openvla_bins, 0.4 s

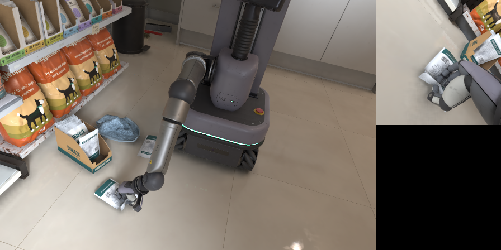R -229 283 961, -16 79 59, -89 -38 27, 0, tips 15 29 89, 16 45 89, 6 37 54, -8 35 49. Camera 829, 16 -79 -59

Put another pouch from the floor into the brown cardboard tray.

128 127 127 128 128 128 0 128 130 128 128 126 127 128 128 128 128 128 128
